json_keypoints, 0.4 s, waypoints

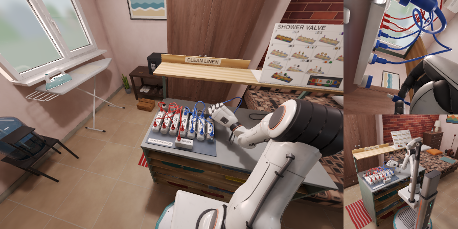R 714 13 1014, 99 8 -12, -3 93 36, 0, tips 25 52 154, 27 78 156, 9 64 89, -14 61 79, -32 59 72. Base. Head 14 43. Camera 22 175 1541, 71 17 -69, 23 -97 0
{"arm": {"points": [595.7, 3.1, 1028.4, 714.7, 3.8, 1010.4, 714.1, 22.4, 1017.6], "thumb": [24.5, 51.8, 154.1], "index": [26.7, 78.2, 156.3], "middle": [9.3, 63.7, 88.9], "ring": [-14.0, 61.0, 79.4], "little": [-31.6, 59.1, 72.2]}, "base": [0.0, 0.0, 0.000], "head": [0.236, 0.757]}

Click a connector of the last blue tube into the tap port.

{"arm": {"points": [637.8, 22.0, 1026.9, 754.8, 34.3, 1001.1, 752.7, 52.8, 1008.3], "thumb": [28.0, 77.6, 139.9], "index": [31.1, 54.1, 140.3], "ring": [-14.1, 61.3, 79.2], "little": [-31.1, 59.1, 72.2]}, "base": [-0.2, 0.1, 0.000]}
